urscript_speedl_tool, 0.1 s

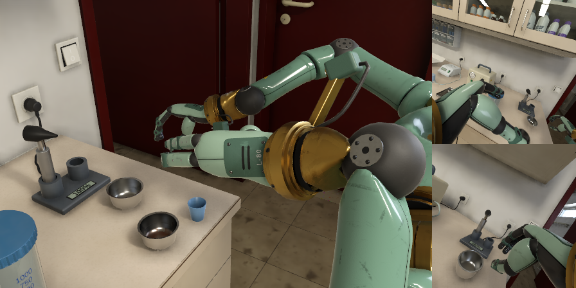R -107 435 766, -53 85 -6, -76 -44 48, 22, tips 13 22 105, 18 56 105, 3 57 105. L -1 232 399, -13 46 88, 99 -1 15, 81, tips 13 10 103, 18 -89 104, 3 -89 105. Camera 591, 0 50 87, 100 0 0

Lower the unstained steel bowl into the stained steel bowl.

speedl(in_tool([0.043, 0.028, 0.197, 0.13, -0.30, -0.62]), a=5) # right
rq_move(184) # right
set_thumb([0.000, 0.000, 0.000]) # right
set_index([0.000, 0.000, 0.000]) # right
set_middle([0.000, 0.000, 0.000]) # right
speedl(in_tool([0.000, 0.000, 0.000, 0.00, 0.00, 0.00]), a=5) # left
rq_move(0) # left
set_thumb([0.000, 0.000, 0.000]) # left
set_index([0.000, 0.000, 0.000]) # left
set_middle([0.000, 0.000, 0.000]) # left
